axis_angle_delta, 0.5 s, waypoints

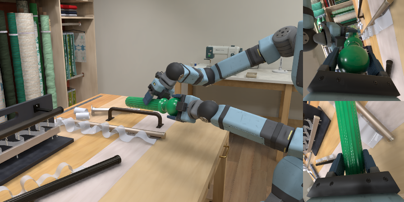R 684 -394 202, 47 -35 -81, -88 -18 -44, 49. L 646 -248 218, 26 -95 -15, 36 24 -90, 73. Camera 1147 711 546, -37 -89 -27, -92 39 0

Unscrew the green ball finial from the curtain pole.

right position: -0.1 0.0 0.2; rotation: 0.72 -0.66 0.23 0.1; gripper: 3.9
left position: -0.1 0.0 0.1; rotation: -0.26 0.95 0.16 58.0; gripper: 6.3
